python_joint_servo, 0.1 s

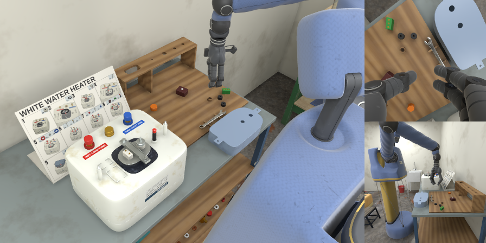R joints 126 55 -133 115 -72 14 -3, 667 -415 209, -2 0 -100, -84 55 2, 31, tips 0 -28 177, 15 26 178, -15 26 178. Torso joints 705. Base. Camera -84 528 1113, 50 -52 -70, -67 -74 7
arm.servo_j([2.206, 0.964, -2.318, 2.001, -1.260, 0.243, -0.055])
arm.gripper.move(0.031)
arm.move_thumb(0.000, -0.028, 0.177)
arm.move_index(0.015, 0.026, 0.178)
arm.move_middle(-0.015, 0.026, 0.178)
torso.move(0.705)
base.move(0.000, 0.000, 0.000)

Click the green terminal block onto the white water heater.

arm.servo_j([2.183, 1.010, -2.352, 1.947, -1.240, 0.195, -0.114])
arm.move_thumb(0.000, -0.028, 0.176)
